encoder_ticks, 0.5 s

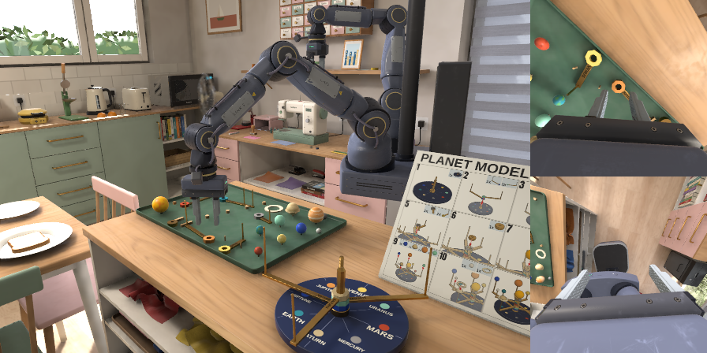R joints -19 6 15 91 -18 94 34, 354 -131 1247, 0 0 -100, 0 -100 0, 110. L joints 32 45 -38 69 18 56 45, 373 638 907, 0 0 -100, 94 35 0, 39. Torso joints 577. Base. Camera -215 1416 1317, 45 -85 -29, -89 -46 -3
1834,2117,2214,3084,1841,3121,2434,110,2415,2564,1616,2833,2258,2682,2564,39,577,0,0,2048

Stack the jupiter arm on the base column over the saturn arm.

1834,2116,2214,3085,1841,3121,2434,110,2442,2616,1638,2831,2278,2631,2553,39,577,0,0,2048
